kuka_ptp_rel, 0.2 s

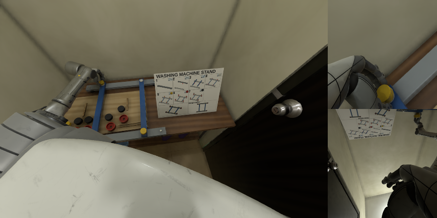R joints -58 13 -18 93 -10 101 -120, 79 -290 192, 44 -35 82, 52 85 9, 104, tips 9 -10 133, 25 112 135, 7 113 135, -11 113 131. L joints 1 52 6 83 42 -56 15, 522 709 82, -1 0 -100, -93 -36 1, 38, tips 14 -23 134, 26 -77 135, 7 -77 135, -11 -45 65. Torso joints 855. Base. Camera 113 28 719, 49 20 -85, 38 -93 0

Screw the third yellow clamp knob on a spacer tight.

L: PTP_REL {A1 3.29, A2 -6.44, A3 1.36, A4 0.06, A5 -19.26, A6 -10.16, A7 22.97}
L: GRIP(37.8)
L: SET_ring({ring_x 0.0, ring_y 1.0, ring_z 3.2})
